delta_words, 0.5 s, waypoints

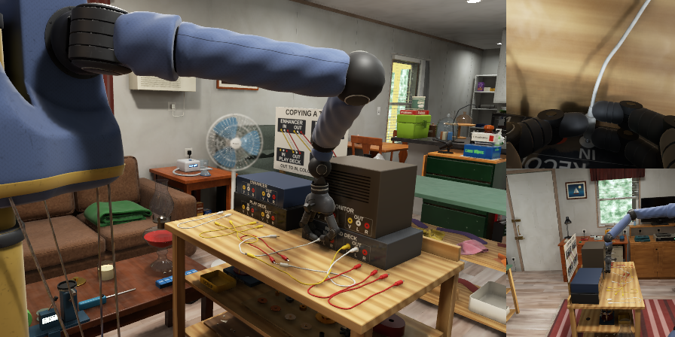R 249 486 1324, 7 100 6, -69 1 72, 3, tips 0 -14 159, 15 11 159, -15 12 160. Base. Camera 1319, 1 18 98, 100 -3 0

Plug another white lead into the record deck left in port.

R left 4 down 2 near 3 tipaway 1 cw 1 tipright 1 open 3t500498500i500504501m500503500 B500500500
